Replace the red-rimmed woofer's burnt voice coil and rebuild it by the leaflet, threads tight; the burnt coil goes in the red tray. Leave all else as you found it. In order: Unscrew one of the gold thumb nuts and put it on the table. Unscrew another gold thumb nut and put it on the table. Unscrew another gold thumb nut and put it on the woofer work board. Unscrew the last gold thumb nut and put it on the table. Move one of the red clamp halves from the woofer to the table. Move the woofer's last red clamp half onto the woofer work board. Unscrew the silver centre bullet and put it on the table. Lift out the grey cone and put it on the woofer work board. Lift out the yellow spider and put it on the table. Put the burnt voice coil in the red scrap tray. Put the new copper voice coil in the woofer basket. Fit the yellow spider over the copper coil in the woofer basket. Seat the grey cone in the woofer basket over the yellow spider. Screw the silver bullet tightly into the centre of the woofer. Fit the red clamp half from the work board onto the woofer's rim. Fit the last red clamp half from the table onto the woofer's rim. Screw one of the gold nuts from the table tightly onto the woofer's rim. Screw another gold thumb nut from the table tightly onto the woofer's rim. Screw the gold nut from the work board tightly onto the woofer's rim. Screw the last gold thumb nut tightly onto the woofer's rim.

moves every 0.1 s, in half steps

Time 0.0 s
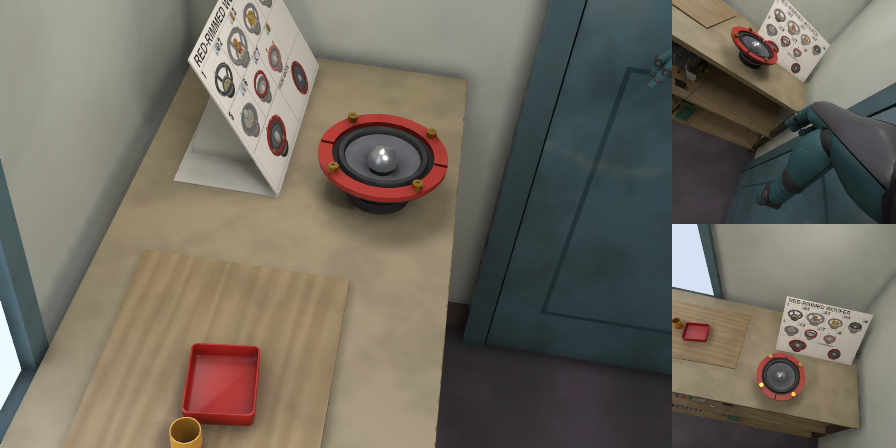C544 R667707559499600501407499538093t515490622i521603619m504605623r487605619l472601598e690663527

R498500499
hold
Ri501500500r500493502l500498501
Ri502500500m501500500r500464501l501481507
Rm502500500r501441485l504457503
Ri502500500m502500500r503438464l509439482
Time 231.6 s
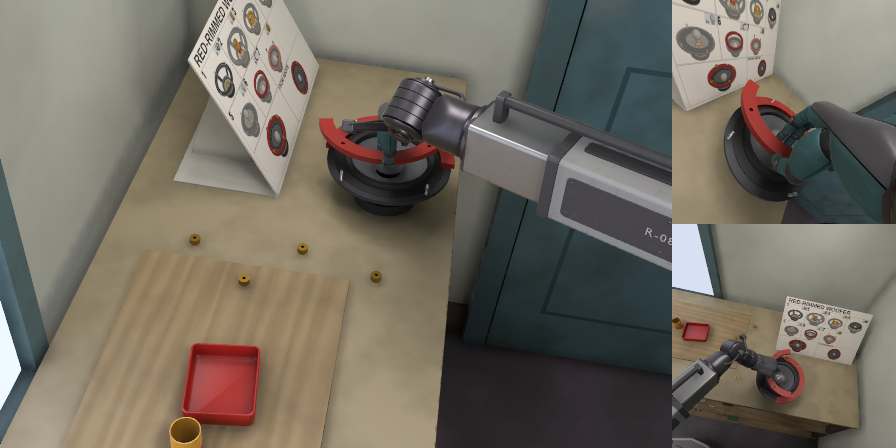C544 R538725529500600508498492600019t515535621i524569623m506569622r492528565l483531556e561675479

R517500584502460501500
R520500583501460503500
R524500583501460503500
R528500585502458501500
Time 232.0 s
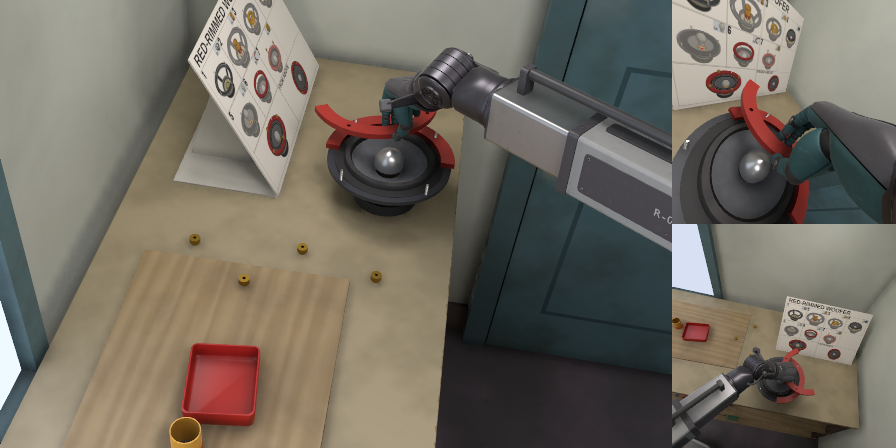C544 R543725545497600508471491595019t515535621i524569623m506569622r492528565l483531556e572675496

R526500584502460501500
R530500585501460503500
R532500585499460502500
R535498584499460502500
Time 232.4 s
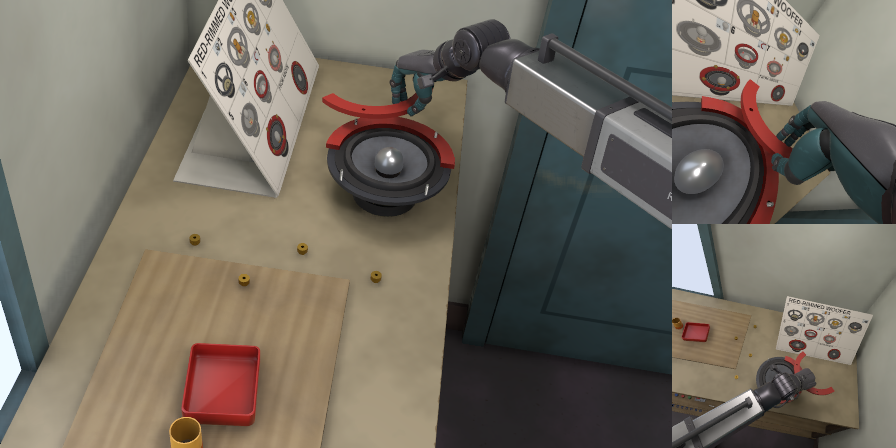C544 R549725563494600507444491583019t515535621i524569623m506569622r492528565l483531556e584675517

R538498583501460503500
R541500582501460503500
R541502584501460503500
R544504583499460502500
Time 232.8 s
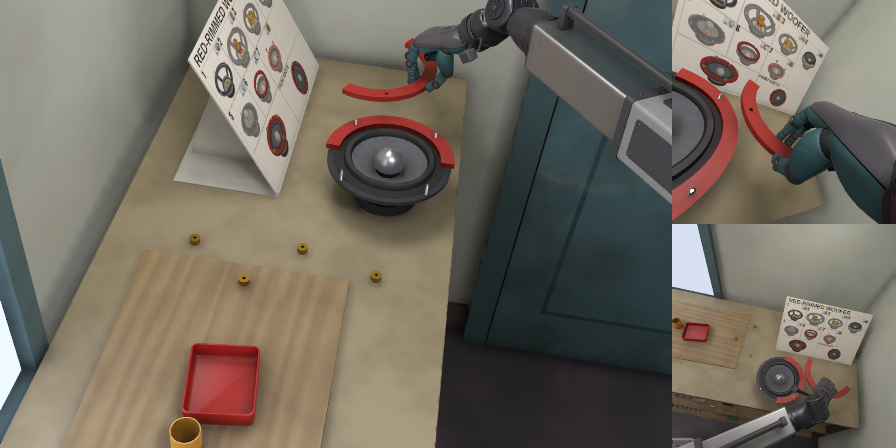C544 R559725583491599505420490559019t515535621i524569623m506569622r492528565l483531556e596676540

R545508577499462502500
R539526566500468500500
R529546550500476500500
R517558528499486502500
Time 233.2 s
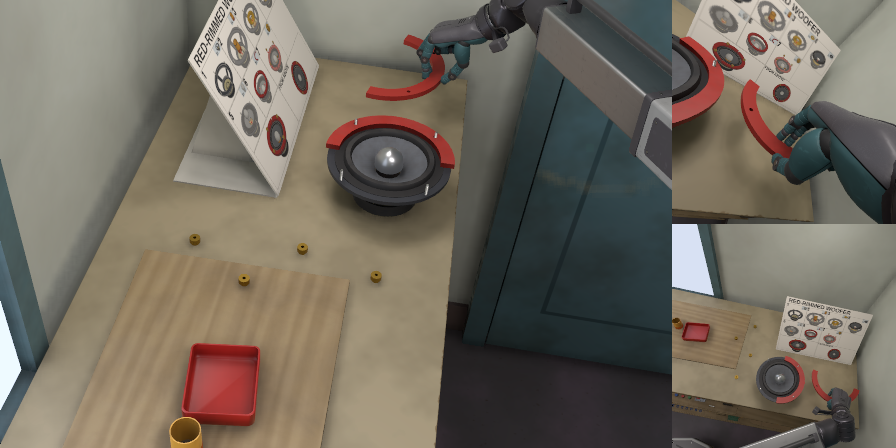C544 R567732596490599503409489540019t515535621i524569623m506569622r492528565l483531556e605681561

R508566511
R501570503
R498570499
R498564499
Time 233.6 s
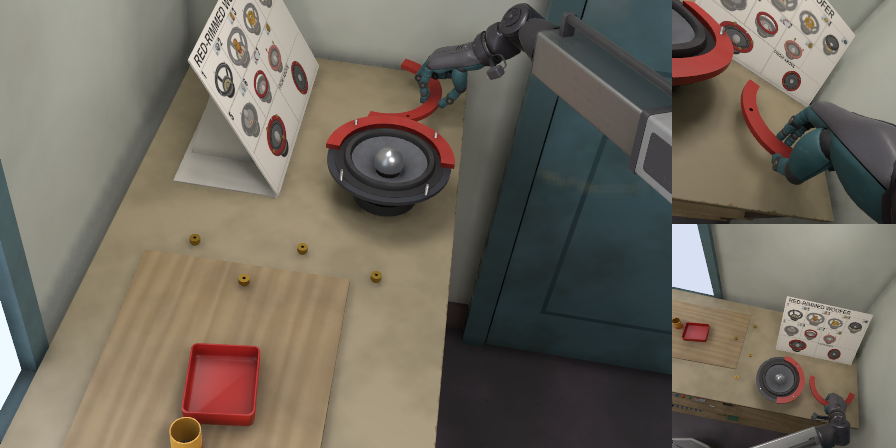C544 R568746597489599502409489539019t515535621i524569623m506569622r492528565l483531556e607694564

R496558498t501515494m499490497r500501498
R496542498
R498526499
R501520498
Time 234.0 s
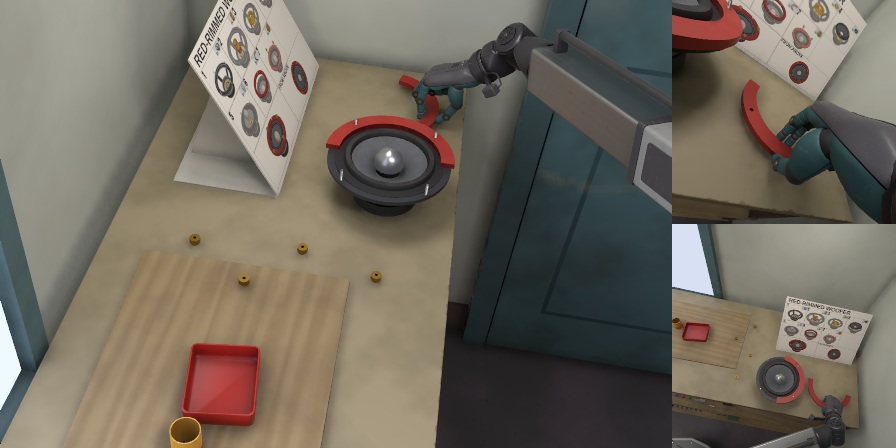C544 R568756597489599502409489540019t515534621i524569623m506569622r492529564l483531556e606703564

R498518499t501512496i499493499m500493498r500500499
R498510499t500504499i500498500m500498500
Rt500499500i500501500m500501500r499500500l500500501
Rr499500500l499500500
Rt500498500m500500499r500500499l501500500
